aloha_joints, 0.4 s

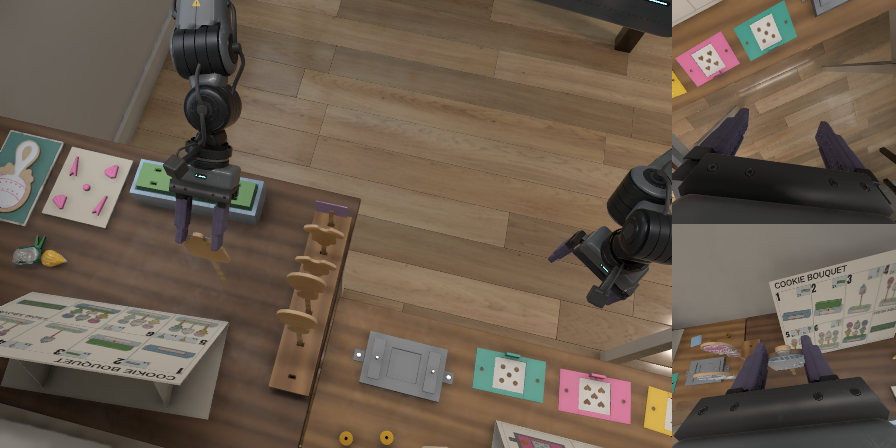R joints 66 86 -94 107 -12 -16 -90, 548 -457 326, 77 10 -63, 13 -99 0, 47. L joints -3 13 -28 120 42 -112 143, 361 156 222, 3 -10 -99, -47 -88 8, 94. Torso joints 659. Base. Camera 767 -154 1194, -34 -12 -93, -34 94 1
[-0.053, 0.230, -0.493, 2.099, 0.726, -1.950, 2.499, 1.00, 1.155, 1.492, -1.645, 1.871, -0.208, -0.272, -1.572, 0.50, 0.659, 0.000, 0.000, 0.000]

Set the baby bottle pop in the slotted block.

[-0.046, 0.237, -0.497, 2.108, 0.723, -1.963, 2.510, 1.00, 1.115, 1.737, -1.681, 1.928, -0.131, -0.088, -1.654, 0.41, 0.655, 0.000, 0.000, 0.000]
